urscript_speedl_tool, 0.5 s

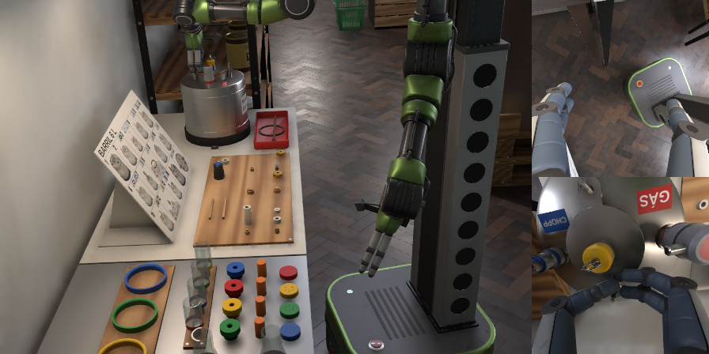R -259 638 1965, 0 100 5, -9 5 -99, 1, tips 0 -10 129, 12 10 131, -12 6 130. L 207 856 1218, -26 94 22, 36 -12 93, 126, tips 0 75 145, 12 -74 147, -12 -74 147. Base. Camera 868, -3 47 88, 100 6 0

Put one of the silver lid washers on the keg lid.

speedl(in_tool([0.001, -0.001, -0.039, 0.00, 0.00, 0.00]), a=5) # right
rq_move(255) # right
set_thumb([0.000, 0.000, 0.000]) # right
set_index([0.000, 0.000, 0.000]) # right
set_middle([0.000, 0.000, 0.000]) # right
speedl(in_tool([0.000, 0.000, 0.000, 0.00, 0.00, 0.00]), a=5) # left
rq_move(0) # left
set_thumb([0.000, 0.000, 0.000]) # left
set_index([0.000, 0.000, 0.000]) # left
set_middle([0.000, 0.000, 0.000]) # left
set_base([0.000, 0.000, 0.000])
